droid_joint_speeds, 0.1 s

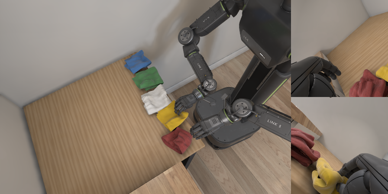R joints 50 15 -95 98 -25 -79 96, 514 58 849, 59 7 -81, 80 10 59, 0, tips 9 43 99, 19 49 105, 4 53 106, -11 46 103, -24 45 92. L joints 91 67 -106 130 29 -58 85, 503 209 977, 24 -9 -97, -97 2 -24, 68, tips 12 1 105, 18 -79 105, 3 -80 105, -11 -80 102, -23 -80 90. Torso joints 734. Base. Camera 764 418 1802, -11 -48 -87, -92 38 -9

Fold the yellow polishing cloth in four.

[-0.20, 0.02, 0.10, 0.04, -0.17, 0.01, -0.08, 1.00, 0.000, 0.000, 0.000, 0.000, 0.000, 0.000, 0.000, 0.000, 0.000, 0.000, 0.000, 0.000, 0.000, 0.000, 0.000, -0.01, 0.00, 0.00, 0.00, -0.02, 0.00, 0.01, 0.15, 0.000, 0.000, 0.000, 0.000, 0.000, 0.000, 0.000, 0.000, 0.000, 0.000, 0.000, 0.000, 0.000, 0.000, 0.000, 0.004, 0.000, 0.000, 0.00]
